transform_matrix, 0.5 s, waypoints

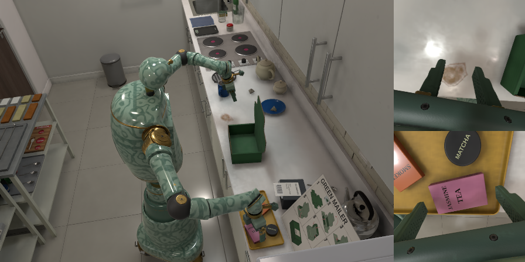R 411 -517 49, 7 2 -100, 23 -97 0, 108. L 509 290 157, 27 -4 -96, -13 -99 0, 44. Base. Camera 161 -1229 1273, 5 75 -66, 99 -14 -8
right matrix: 0.971 0.228 0.074 0.411 0.227 -0.974 0.020 -0.517 0.077 -0.002 -0.997 0.049; gripper: 0.108
left matrix: 0.956 -0.126 0.265 0.509 -0.120 -0.992 -0.037 0.290 0.268 0.003 -0.964 0.157; gripper: 0.044
base: 0.000 0.000 0.000

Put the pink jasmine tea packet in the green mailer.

right matrix: 0.971 0.227 0.077 0.412 0.227 -0.974 0.019 -0.517 0.080 -0.001 -0.997 0.018
left matrix: 0.956 -0.126 0.265 0.509 -0.120 -0.992 -0.037 0.290 0.267 0.003 -0.964 0.157
